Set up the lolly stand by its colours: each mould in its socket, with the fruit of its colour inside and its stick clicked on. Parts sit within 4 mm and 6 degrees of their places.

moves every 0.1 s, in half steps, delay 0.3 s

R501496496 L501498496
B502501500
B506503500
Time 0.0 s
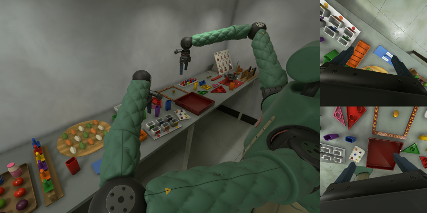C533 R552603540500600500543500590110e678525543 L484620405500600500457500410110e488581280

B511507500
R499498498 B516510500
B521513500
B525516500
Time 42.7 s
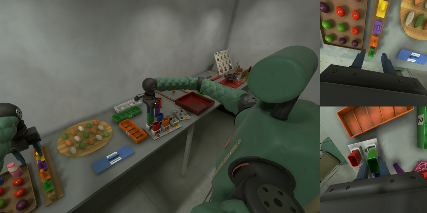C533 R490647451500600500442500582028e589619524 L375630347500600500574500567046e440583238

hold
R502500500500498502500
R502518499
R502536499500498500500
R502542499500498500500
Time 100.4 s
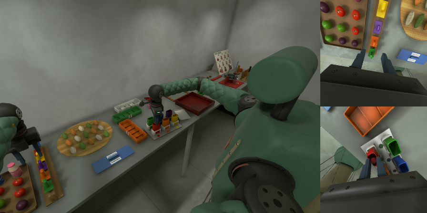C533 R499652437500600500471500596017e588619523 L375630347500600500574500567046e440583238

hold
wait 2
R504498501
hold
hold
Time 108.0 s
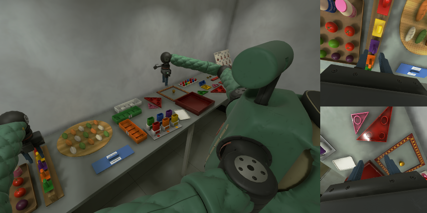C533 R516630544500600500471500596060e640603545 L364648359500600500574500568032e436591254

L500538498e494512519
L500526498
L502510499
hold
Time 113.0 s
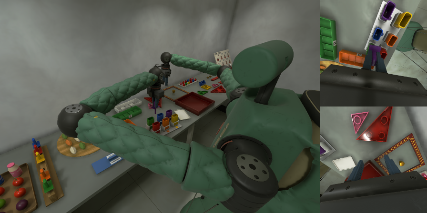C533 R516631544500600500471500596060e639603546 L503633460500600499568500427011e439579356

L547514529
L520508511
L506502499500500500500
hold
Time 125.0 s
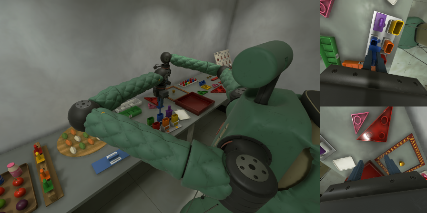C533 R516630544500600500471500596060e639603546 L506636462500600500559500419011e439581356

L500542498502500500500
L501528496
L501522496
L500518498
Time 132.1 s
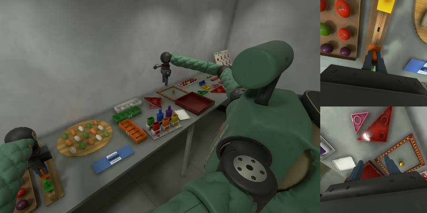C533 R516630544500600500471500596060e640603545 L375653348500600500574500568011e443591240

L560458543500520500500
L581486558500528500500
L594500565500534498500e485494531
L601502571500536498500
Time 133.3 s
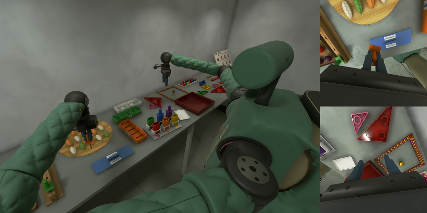C533 R516630544500600500471500596060e640603545 L421634381499600499599501515011e436584256

L603500571502538500500e478496594
L601500571500536498500e480494596
L602498573500538498500e482500605
L603500571500538500500e485504607
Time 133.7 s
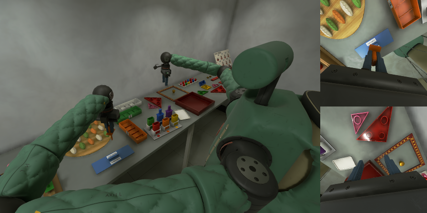C533 R516630544500600500471500596060e640603545 L443634397499600500599501487011e432583272

L605500571500538500500e490502615
L599498570502536499500e497500612
L599498570502536499500
L601498571500536500500
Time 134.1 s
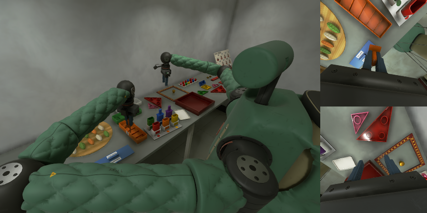C533 R516630544500600500471500596060e640603545 L469635415499600499590500456011e428581299

L601498571500536500500
L601500571500536500500
L599500568502528499500
L592498562502520499500e528502609
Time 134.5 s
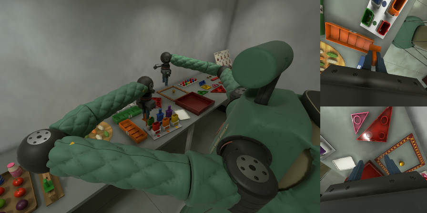C533 R516630544500600500471500596060e640603545 L491635431500600499574500433011e430580325

L575498550502512500500e526500590
L550498534500506500500e520500562
L525498514e511508533
Le503510513
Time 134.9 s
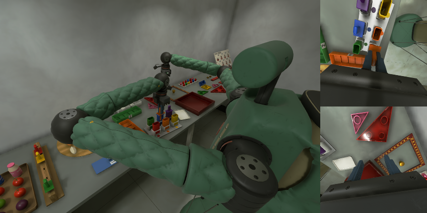C533 R516630544500600500471500596060e639602546 L511636446500600500560500420011e436579348

hold
hold
L502520499
L502544499
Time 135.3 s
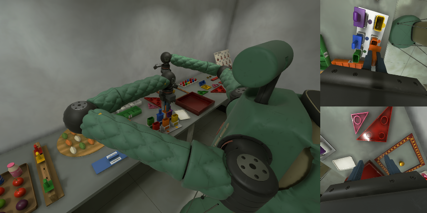C533 R516630544500600500471500596060e639602546 L516636449500600500559500419011e437579351

L500556498
L501552496502500500500
L501542496
L501528496
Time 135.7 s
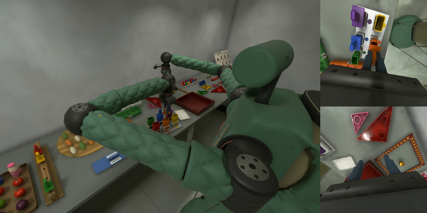C533 R516630544500600500471500596060e640602545 L516641449500600499559500419011e437582352

L501522496
L500520498
L500512498
hold
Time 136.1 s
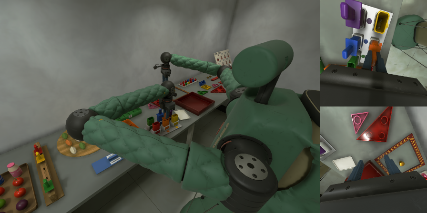C533 R516630544500600500471500596060e639602546 L516651449500600500559500419011e436588352

hold
L500504498500500500521
L500500498
L500498498
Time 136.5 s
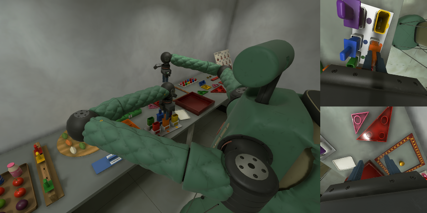C533 R516630544500600500471500596060e639602546 L516652449500600500559501419011e436589352

L501494496
L501472496
L496448493500498500500
L473438473500496500500
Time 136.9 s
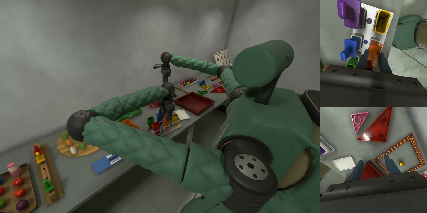C533 R516631544500600500471500596060e639602546 L516652449500600500559500419032e436589352

L450444449500492500500
L426462429500482500500e475484406
L416478421500472500500e474488389
L410490418500466500500
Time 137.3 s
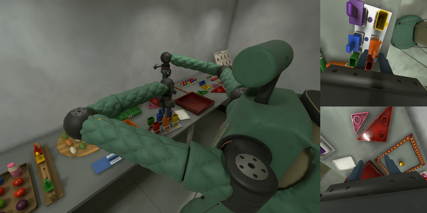C533 R516630544500600500471500596060e639602545 L512642446500600500561500420032e434583343

L410496418500462500500
L412500420500462500500
L414504420498462500500
L411506416498462500500e500510387
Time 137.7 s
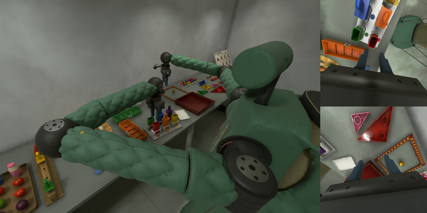C533 R516630544500600500471500596060e639603546 L493639429500600501576500436032e429582317

L410506418500462500500e505506388
L408504417500462500500
L412504418500462500500
L412504418500462502500
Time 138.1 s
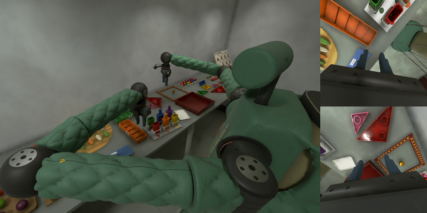C533 R516630544500600500471500596060e640602545 L473640412500600500592500460032e428583290

L410506418500462502500
L412504420500462500500e524510415
L412504418498462500500e525506420
L410504418498462500500e526508424
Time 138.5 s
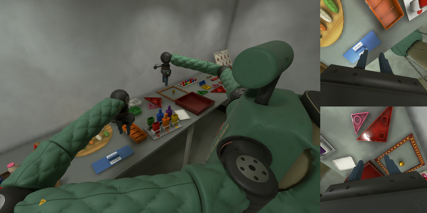C533 R516630544500600500471500596060e640603545 L456641397500600501599500485032e431585272

Re487508501 L412506418500464500500e528512433
L412506418500462502500e527514438
Re485510503 L414504420500462502500e524510448
L410504418500462502500e526504451
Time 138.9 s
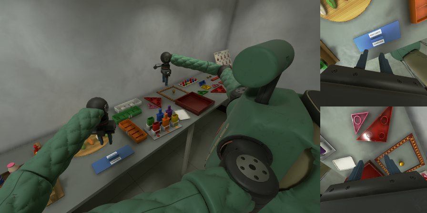C533 R516630544500600500471500596060e640602545 L433643377501600500599499517032e439587248

L412506418500464500500
L410502418500462500500
L412504420500464502500
L414506420500470502500
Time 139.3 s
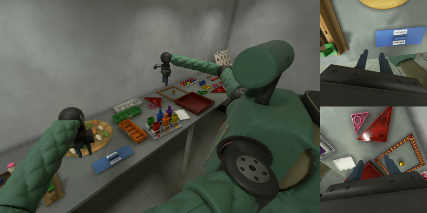C533 R516630544500600500471500596060e640603545 L414645360500600500590499544032e446589235

L419506426500478500500e509500486
L436502440500488500500e506498491
L460500460500496502500
L482500479
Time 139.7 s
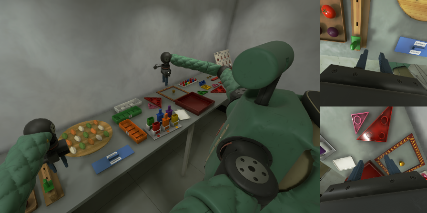C533 R516630544500600500471500596060e640603545 L396646345500600501577499563032e449591229

hold
L500496500
hold
hold
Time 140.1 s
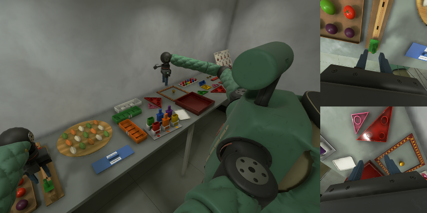C533 R516630544500600500471500596060e640604545 L386647336500600501574499568032e451590227

hold
L502520499
L502540500
L502550500498500500500
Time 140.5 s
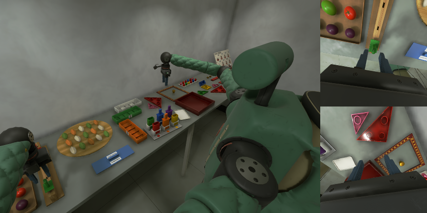C533 R516630544500600500471500596060e640604545 L386647336500600500574500568032e451590227

L502550499
L502540499
L502526499
L500512498
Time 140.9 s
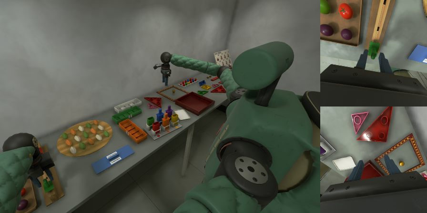C533 R516630544500600500471500596060e640604545 L386657336500600499574500568032e450594228

hold
hold
L502498499
L502498499502500500475
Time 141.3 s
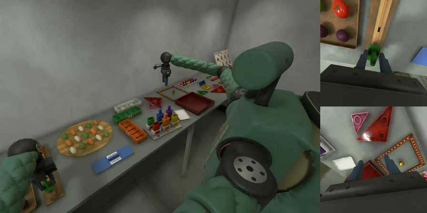C533 R516630544500600500471500596060e640604545 L386661336500600499574500568032e450595228

hold
L500498498500500500500
hold
hold
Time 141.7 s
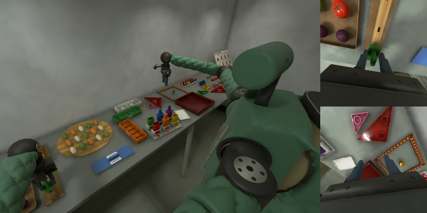C533 R516630544500600500471500596060e640604545 L386661336500600500574500568032e450595227

L502498499
hold
hold
L502496499500500500495
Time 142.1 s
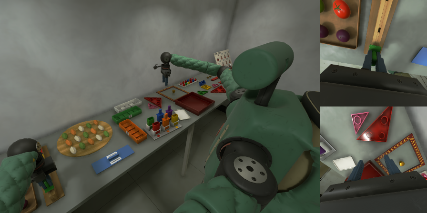C533 R516630544500600500471500596060e640604545 L386660336500600500574500568012e450595228

L500474498
L500444498e493478511
L504410499500502500500
L511388507500504500500
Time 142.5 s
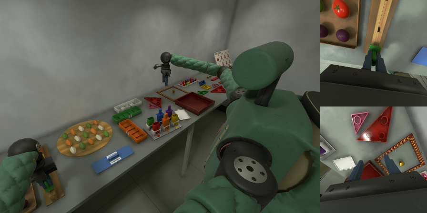C533 R516630544500600500471500596060e640604545 L386659336500600500574500568011e450595227

L530392530500514500500
L549410554498526500500
L569450575498534500500
L582480591500540498500e467486556
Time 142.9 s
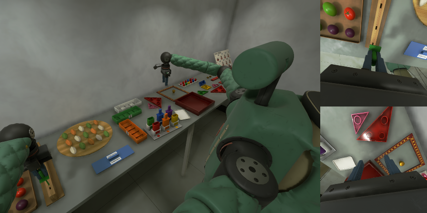C533 R516630544500600500471500596060e640603545 L388641338500600500575500566011e451589227

L586498592500542498500e466490558
L587500594502542499500e465492564
L589504595502542499500
L586502592500542500500
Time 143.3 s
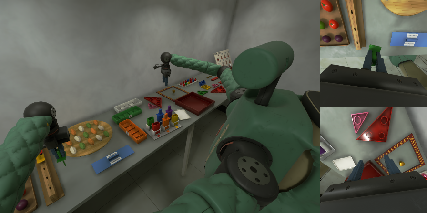C533 R516630544500600500471500596060e640603545 L405631357500600499592501540011e445584238

L584502591500542500500
L584502589502542499500e466498586
L587502592502544499500e467498591
L587502594502542500500e468496603
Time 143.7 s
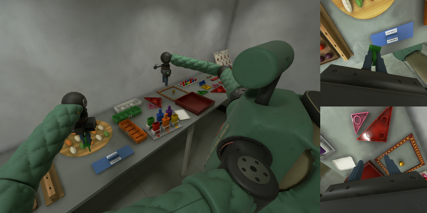C533 R516630544500600500471500596060e640603545 L424633378500600499600500509011e438583253

L587502594500542500500e469500606
L584500591500542498500e474502611
L584502589502542499500e480504614
L586502592502542500500e483504617
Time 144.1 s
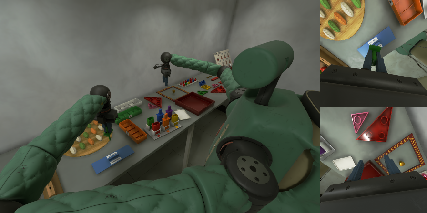C533 R516630544500600500471500596060e640603545 L443634399500600499597500476011e431582273

L587502592502542500500e488504622
L586502590500542500500e494506624
L587502594500544498500e499504627
L585500594502540499500e507506629
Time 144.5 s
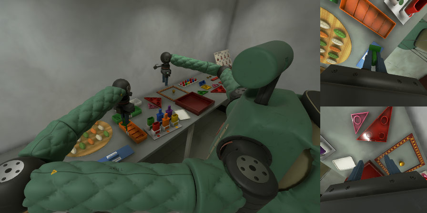C533 R516630544500600500471500596060e640603545 L461634419500600500585500447011e428581297

L586500592502534500500
L579500584502526500500
L561500563502516500500
L543498543502508500500
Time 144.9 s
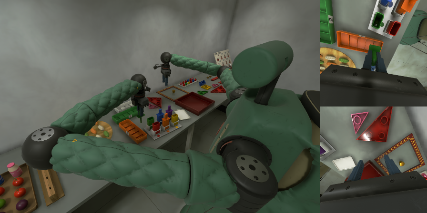C533 R516630544500600500471500596060e640603545 L478635437500600500567500426011e429581318

L520498519
L507498504
hold
hold
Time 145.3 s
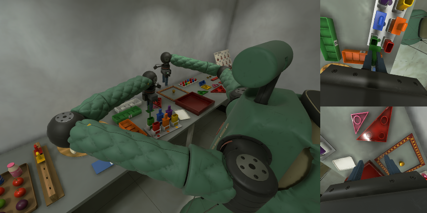C533 R516630544500600500471500596060e639603545 L490636450500600500559500419011e432581337

L502520499
L502544499
L502554499
L500554498
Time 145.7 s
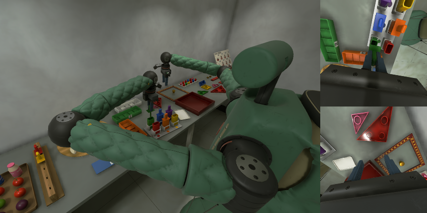C533 R516630544500600500471500596060e639603545 L490638451500600500559500419011e433582338

L501542496
L501528496500500500500
L502520499
L502518499
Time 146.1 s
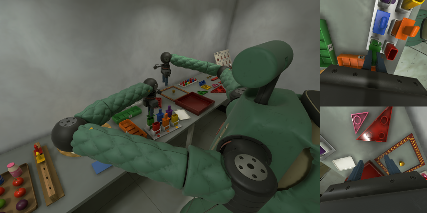C533 R516630544500600500471500596060e639603546 L490649451500600500559500419011e432589339

L500512498
hold
hold
L500504498500500500521
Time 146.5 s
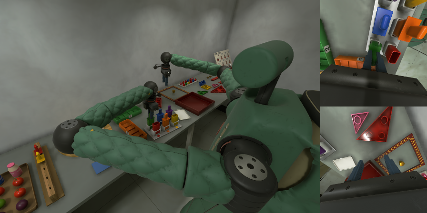C533 R516630544500600500471500596060e639603545 L490652451500600500559500419011e432590339

L501500496
L501498496
L503492497
L503470497e503484507
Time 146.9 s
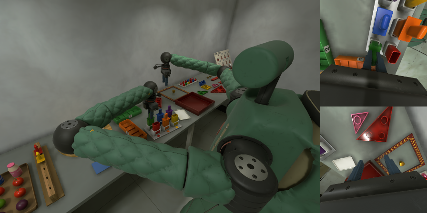C533 R516630544500600500471500596060e639603545 L490652451500600500559500419012e432591339

L497442495e502468500
L480426487500496500500
L458432478500490500500
L424456464500480500500
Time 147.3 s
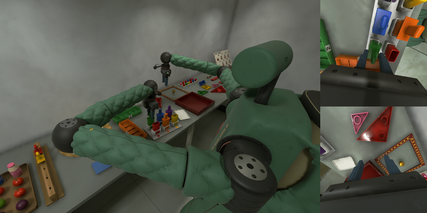C533 R516630544500600500471500596060e639603545 L490648451500600500559500419032e432589339

L401490450500470498500
L388504443500462498500
L386506443500460500500
L391506446500460502500
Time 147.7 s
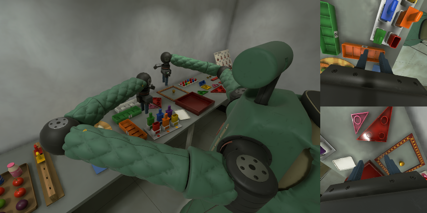C533 R516630544500600500471500596060e639603546 L475637444500600500570500429032e430583325

L389506446500458502500e496506437
L387506445500460500500e498504438
L386504445500460500500
L386506443500458500500
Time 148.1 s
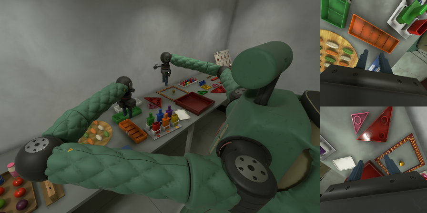C533 R516630544500600500471500596060e640603545 L450639432500600500589500454032e428584308

L386506443500458502500
L387504445500460502500
L387504445500460502500
L389504446500460500500
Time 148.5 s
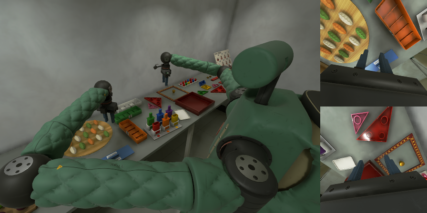C533 R516630544500600500471500596060e640603545 L425641421501600500599499483032e428585294

L386504443500458500500
L384504442500458502500e500506490
L388506443500460502500e501502494
L386506443501460502500
